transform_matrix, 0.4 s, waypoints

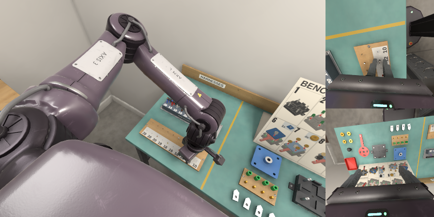R 482 -354 322, 0 0 -100, 0 100 0, 110. L 347 69 21, 0 0 -100, -97 24 0, 17. Base. Head 35 54. Camera 115 40 640, 47 33 -81, 57 -82 0
right matrix: -1.000 0.000 -0.002 0.482 0.000 1.000 0.002 -0.354 0.002 0.002 -1.000 0.322; gripper: 0.110
left matrix: -0.245 -0.970 0.001 0.347 -0.970 0.245 0.004 0.069 -0.004 0.000 -1.000 0.021; gripper: 0.017
base: 0.000 0.000 0.000
head: 0.610 0.949

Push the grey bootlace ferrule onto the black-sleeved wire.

right matrix: -1.000 0.000 -0.001 0.482 0.000 1.000 0.001 -0.354 0.001 0.001 -1.000 0.322
left matrix: -0.245 -0.969 0.000 0.348 -0.969 0.245 0.004 0.069 -0.004 0.001 -1.000 0.022; gripper: 0.000
head: 0.608 0.949
